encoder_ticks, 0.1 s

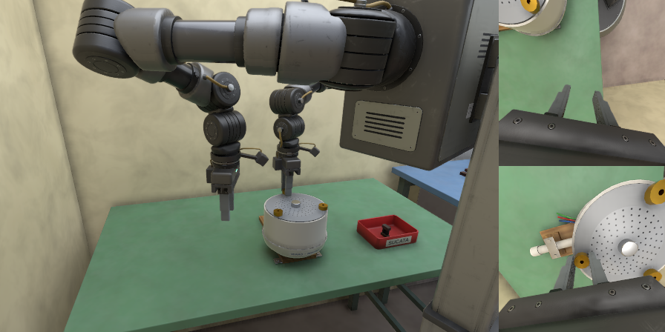R joints 83 -5 -110 93 -71 -8 125, 416 24 179, 0 0 -100, -89 45 0, 26. L joints 97 47 -126 137 -65 -18 -141, 341 307 234, 0 0 -100, -69 72 0, 42. Torso joints 916. Base. Camera -210 676 596, 73 -58 -35, -62 -78 0
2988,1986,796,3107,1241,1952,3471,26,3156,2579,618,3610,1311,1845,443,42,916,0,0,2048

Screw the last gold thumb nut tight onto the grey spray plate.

2983,1987,804,3106,1232,1948,3791,0,3157,2580,618,3611,1310,1846,443,42,916,0,0,2048
